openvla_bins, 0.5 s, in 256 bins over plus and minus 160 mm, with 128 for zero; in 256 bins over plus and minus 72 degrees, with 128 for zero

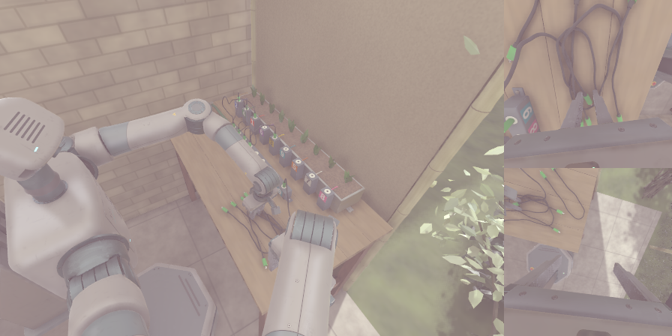R 95 285 589, 1 69 73, 59 58 -56, 128. L 13 184 1016, -12 56 82, -78 46 -43, 24. Base. Camera 885, -1 -69 -73

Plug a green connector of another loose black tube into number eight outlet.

128 128 128 128 128 128 255 128 127 127 128 128 128 49 128 128 128
